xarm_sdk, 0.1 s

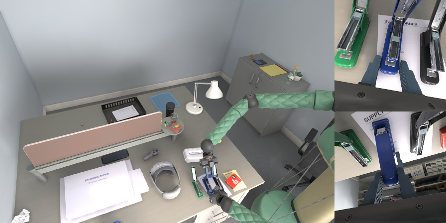R 850 58 112, -20 55 -81, -94 -35 0, 28. L 826 123 17, 26 -70 -67, -94 -35 0, 35. Base. Camera 1188 807 1345, -1 -74 -68, -100 -5 7
right.set_servo_cartesian([850.2, 57.9, 111.9, -179.7, 35.6, -69.5])
right.set_gripper_position(213)
left.set_servo_cartesian([826.2, 123.5, 17.2, 179.9, -48.1, -69.5])
left.set_gripper_position(273)
base.move(0.0, 0.0, 0.0)

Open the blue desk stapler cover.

right.set_servo_cartesian([868.2, 10.8, 111.4, -179.8, 35.0, -69.8])
right.set_gripper_position(184)
left.set_servo_cartesian([825.7, 125.4, 17.0, 180.1, -48.1, -69.7])
left.set_gripper_position(197)
